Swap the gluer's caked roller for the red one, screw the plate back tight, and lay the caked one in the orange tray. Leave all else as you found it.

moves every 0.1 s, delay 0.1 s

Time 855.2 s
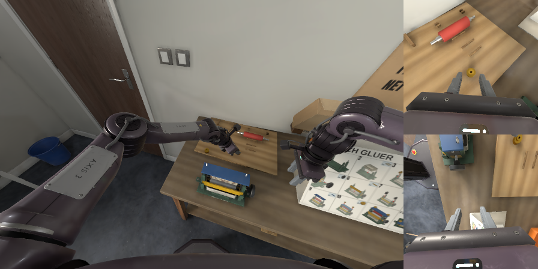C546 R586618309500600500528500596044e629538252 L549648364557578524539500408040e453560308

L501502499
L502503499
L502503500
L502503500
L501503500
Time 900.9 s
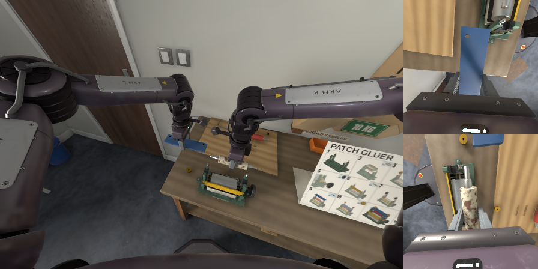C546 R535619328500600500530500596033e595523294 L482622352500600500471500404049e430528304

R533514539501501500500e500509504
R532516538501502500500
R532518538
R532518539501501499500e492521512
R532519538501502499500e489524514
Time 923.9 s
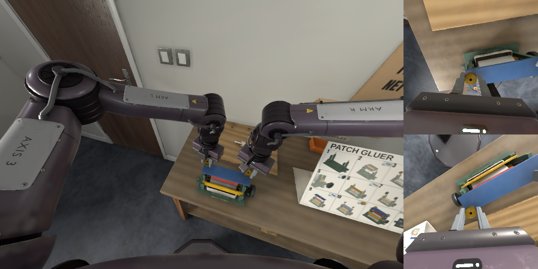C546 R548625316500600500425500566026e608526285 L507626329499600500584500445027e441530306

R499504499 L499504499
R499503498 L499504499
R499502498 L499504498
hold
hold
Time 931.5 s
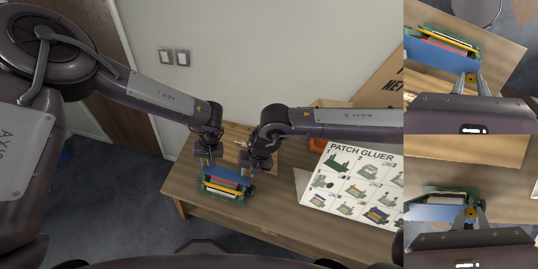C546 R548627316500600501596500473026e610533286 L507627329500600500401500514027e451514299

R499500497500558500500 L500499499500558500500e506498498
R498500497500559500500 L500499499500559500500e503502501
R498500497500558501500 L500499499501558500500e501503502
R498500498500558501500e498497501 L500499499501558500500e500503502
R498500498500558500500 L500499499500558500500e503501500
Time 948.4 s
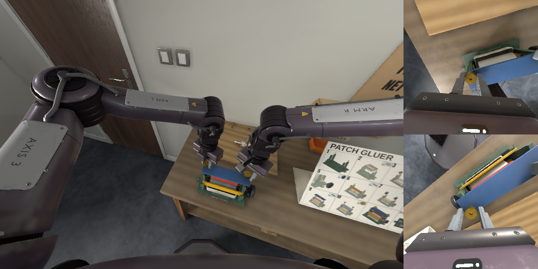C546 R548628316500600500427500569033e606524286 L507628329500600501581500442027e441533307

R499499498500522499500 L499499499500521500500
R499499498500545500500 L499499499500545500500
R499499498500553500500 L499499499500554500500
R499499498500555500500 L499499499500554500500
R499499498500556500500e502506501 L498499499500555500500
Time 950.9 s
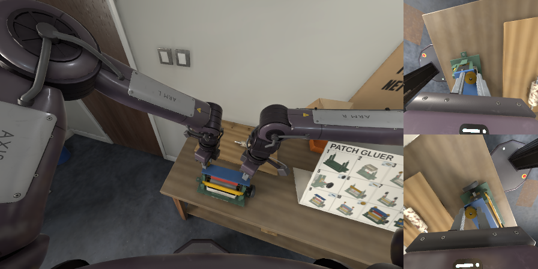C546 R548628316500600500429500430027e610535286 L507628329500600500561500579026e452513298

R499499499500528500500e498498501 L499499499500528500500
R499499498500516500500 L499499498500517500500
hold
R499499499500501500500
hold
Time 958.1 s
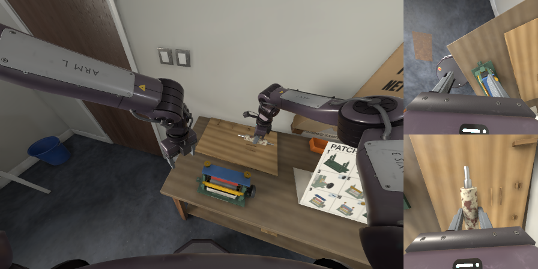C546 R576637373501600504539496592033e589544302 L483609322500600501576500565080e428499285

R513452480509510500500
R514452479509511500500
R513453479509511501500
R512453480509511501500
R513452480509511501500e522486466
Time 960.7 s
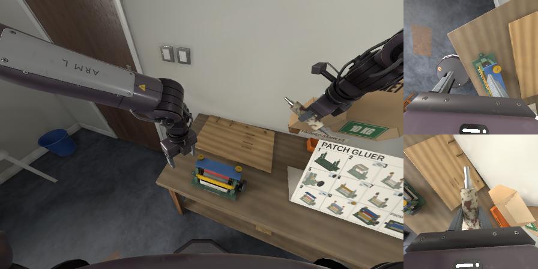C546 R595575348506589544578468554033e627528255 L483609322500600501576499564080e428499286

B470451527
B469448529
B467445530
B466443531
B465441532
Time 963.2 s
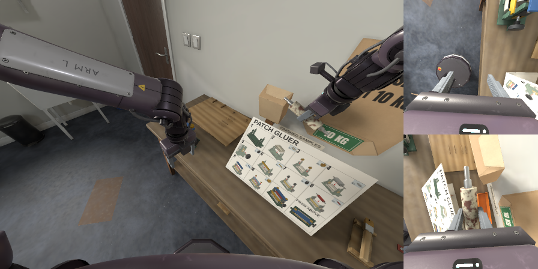C546 R594576348506590544578468554033e626528255 L483609323500600501576500565080e427500286

R525502506497500499500
R534503512496501498500
R541505517495501497500
R546508519495500496500
R547514519494500496500e488491521
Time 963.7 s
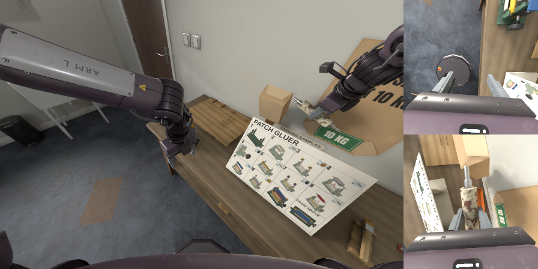C546 R610578354508592538578470555033e624527259 L483609323500600501576500564080e427499286

R544522518494501496500
R535533515494501496500
R526543511494501497500
R517549508495501497500
R509553505496500497500
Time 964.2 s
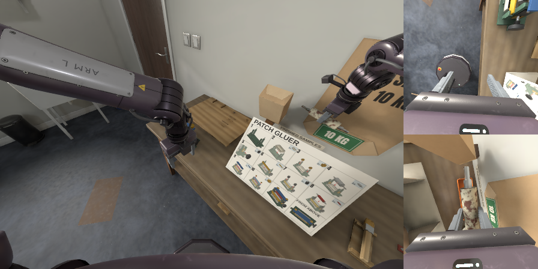C546 R632594364514595526577472558033e618527271 L483609323500600501576500564080e427499286

R504554503496500497500
R503551502496501497500e491527523
R503544502497501498500e491527521
R502535501497500499500e490522518
R500522500498500499500e490514515
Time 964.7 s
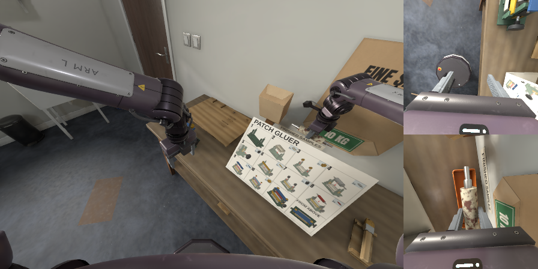C546 R637623367519596518576474559033e615538281 L483609322500600501576500565080e427499286

R499514499e492508511
R499508499
R499506498
R499503498
hold
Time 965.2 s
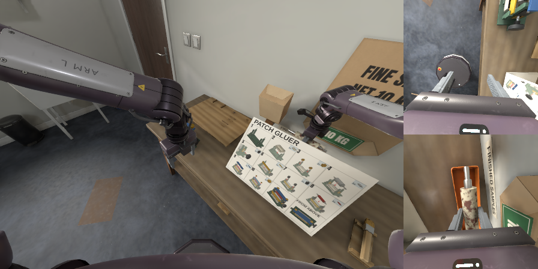C546 R637632367520597516576474560033e613543285 L483609322500600501576499565080e427499286

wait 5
R499497498
hold
hold
hold
R502501497
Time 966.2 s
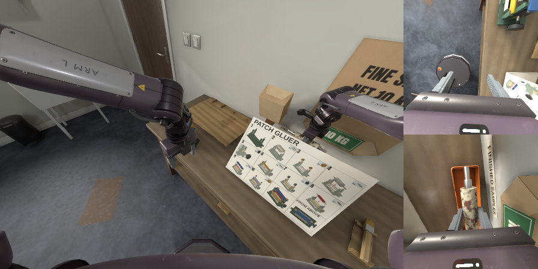C546 R637633367520597516576474560033e613543285 L483609322500600501576500565080e427499286

R506505496
R512512494
R516517494500500499500e498517504
R515520494
R510520495
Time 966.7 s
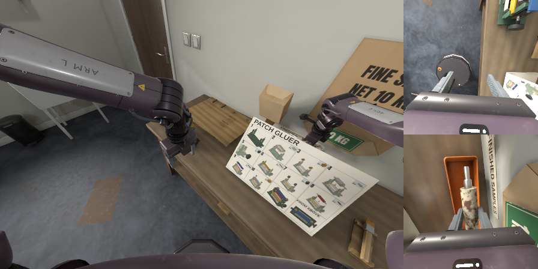C546 R643639366521597516576474560033e613546285 L483609323500600501576500564080e427499286

R504520497
R500520498
R498518499
R498515498
R499512498
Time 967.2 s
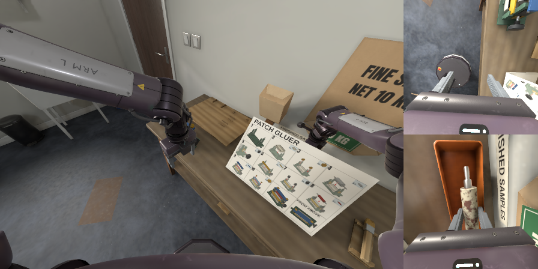C546 R645651365521597516576474560033e611554287 L483609322500600501576500564080e427499285

R499508498
R498506498
R499505499500500500510
R499503498500500500507
hold
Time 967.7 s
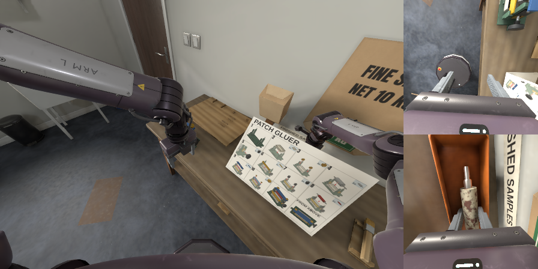C546 R646657365520597516576474560033e609557289 L483609322500600501576500564080e427499285

hold
hold
hold
hold
hold
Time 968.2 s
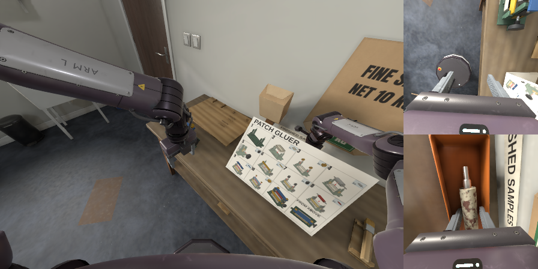C546 R646657365520597516576474560040e609558289 L483609323500600501576500564080e427499286

R498493498
R496486496
R494477495
R494469494
R495462495
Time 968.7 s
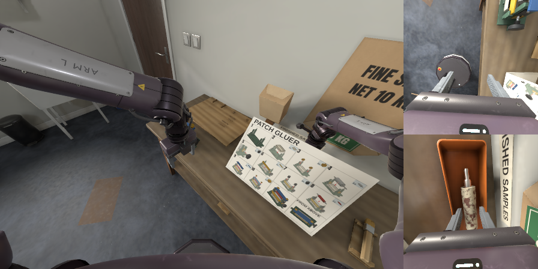C546 R644650364521597516576474560040e612554286 L483609322500600501576500564080e427499285

R497458496500500500530
R498458497
R498462498
R499472499
R499482499
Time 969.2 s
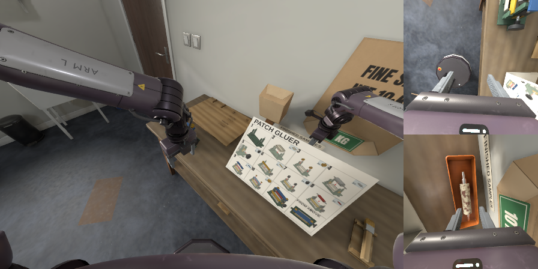C546 R643629363520596517576474560046e617543281 L483609323500600501576500565080e427499286

R499491499
hold
hold
hold
hold
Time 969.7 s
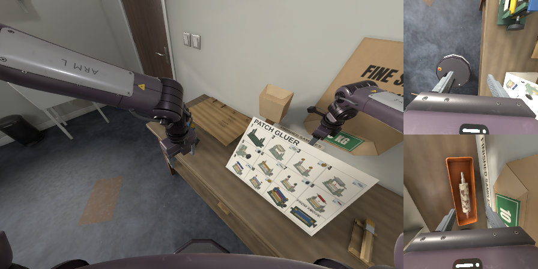C546 R643626363520597516576474560070e616542280 L483609323500600501576500564080e427499286

hold
hold
hold
hold
hold
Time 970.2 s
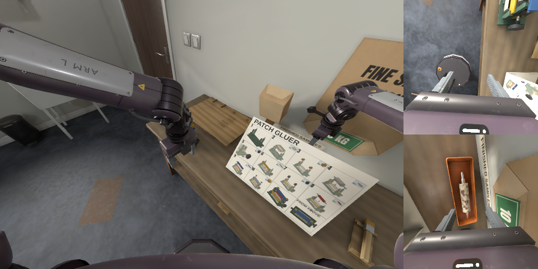C546 R643626363520597516576474560070e616542280 L483609323500600501576500564080e427499286

done
